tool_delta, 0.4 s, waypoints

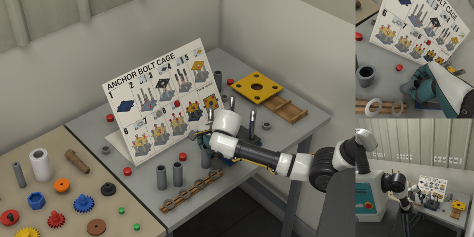R 68 1160 1166, 0 100 0, -38 0 92, 25, tips 17 28 125, 21 69 126, 4 68 126, -10 41 66, -22 39 60. Base. Camera 1237, -1 66 75, 100 2 0

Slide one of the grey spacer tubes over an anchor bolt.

R500500500500500500483t500518495i500492499m500491498r500500500l501500500 B500500500
